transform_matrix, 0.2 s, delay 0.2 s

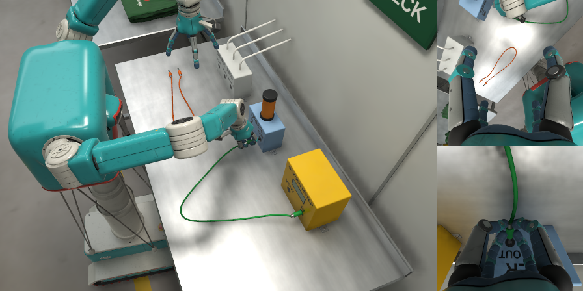R 582 -91 55, 30 4 -95, 56 80 21, 14, tips 0 -13 123, 12 0 123, 0 15 123, -16 0 123. L 419 16 425, 0 0 -100, 0 -100 0, 126, tips 0 73 123, 73 0 123, 0 -73 123, -73 0 123. Base. Camera 327 -851 1107, 11 58 -80, 98 -20 -1
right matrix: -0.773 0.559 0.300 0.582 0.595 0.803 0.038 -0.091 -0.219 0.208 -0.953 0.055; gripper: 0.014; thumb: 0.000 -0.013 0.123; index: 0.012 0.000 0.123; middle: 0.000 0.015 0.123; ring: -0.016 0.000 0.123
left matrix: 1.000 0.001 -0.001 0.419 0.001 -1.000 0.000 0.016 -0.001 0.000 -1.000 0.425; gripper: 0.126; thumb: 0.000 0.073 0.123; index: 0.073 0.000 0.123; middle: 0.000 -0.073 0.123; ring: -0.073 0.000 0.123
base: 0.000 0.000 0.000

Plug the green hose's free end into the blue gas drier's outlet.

right matrix: -0.773 0.560 0.300 0.588 0.596 0.802 0.038 -0.091 -0.219 0.208 -0.953 0.055; gripper: 0.000; thumb: 0.000 -0.005 0.119; index: 0.000 0.000 0.116; middle: 0.000 0.002 0.117; ring: -0.005 0.000 0.117
left matrix: 1.000 0.001 0.000 0.419 0.001 -1.000 0.000 0.016 0.000 0.000 -1.000 0.425
